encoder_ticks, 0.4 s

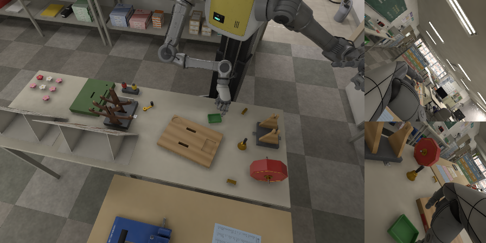R joints 43 7 -95 109 -2 -85 59, 373 172 107, 21 -13 -97, 64 77 3, 50, tips 11 6 134, 16 97 136, 7 47 81, -11 43 72. L joints -34 49 61 117 -73 35 -124, 383 557 598, 77 -63 2, -63 -77 -4, 74, tips 9 10 133, 16 -112 134, 6 -47 80, -10 -43 72. Torso joints 875. Camera 1058 410 1039, -44 -32 -84, -60 80 0
2533,2133,970,3292,2031,1084,2721,50,11,6,134,16,97,136,7,47,81,-11,43,72,1662,2604,2738,3379,1221,2451,635,74,9,10,133,16,-112,134,6,-47,80,-10,-43,72,875

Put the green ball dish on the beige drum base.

2516,2119,970,3260,2007,1059,2754,50,11,6,134,16,97,136,7,47,81,-11,43,72,1662,2604,2738,3380,1221,2451,635,74,9,10,133,17,-113,135,6,-47,80,-11,-43,72,876
